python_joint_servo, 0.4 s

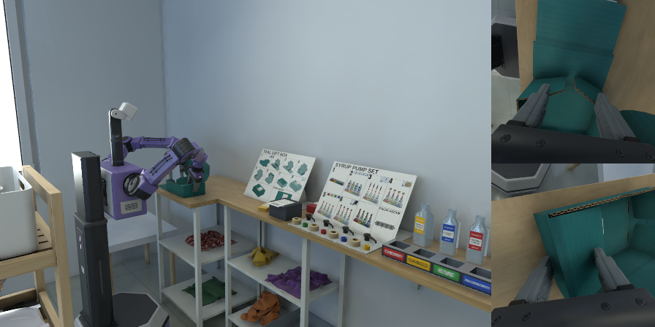R joints 147 36 42 113 -14 -57 55, 452 -69 62, 4 48 -88, 1 88 48, 62. L joints 125 45 72 106 -29 -106 0, 461 147 79, 1 -6 -100, 100 -1 1, 68. Torso joints 590. Base. Camera -616 -1942 602, 60 77 -19, 79 -62 0
right.servo_j([2.559, 0.631, 0.728, 1.968, -0.244, -0.986, 0.957])
right.gripper.move(0.062)
left.servo_j([2.187, 0.777, 1.256, 1.852, -0.514, -1.848, 0.007])
left.gripper.move(0.068)
torso.move(0.590)
base.move(0.000, 0.000, 0.000)

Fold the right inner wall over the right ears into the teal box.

right.servo_j([2.757, 0.243, 0.634, 2.036, -0.509, -0.838, 1.242])
right.gripper.move(0.054)
left.servo_j([2.171, 0.771, 1.247, 1.845, -0.524, -1.843, 0.001])
left.gripper.move(0.069)
torso.move(0.589)
